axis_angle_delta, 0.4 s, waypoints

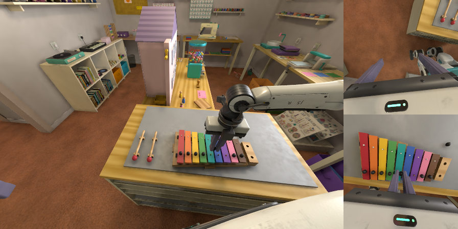R 352 -260 94, 0 -1 -100, -34 -94 0, 14. L 293 372 259, 0 0 -100, 0 -100 0, 128. Base. Head -14 44. Camera 150 -20 537, 70 -17 -69, -24 -97 0

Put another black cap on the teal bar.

right position: -1.1 1.4 -1.0; rotation: 0.81 0.59 0.06 0.4; gripper: 0.0
left position: 0.0 0.0 0.0
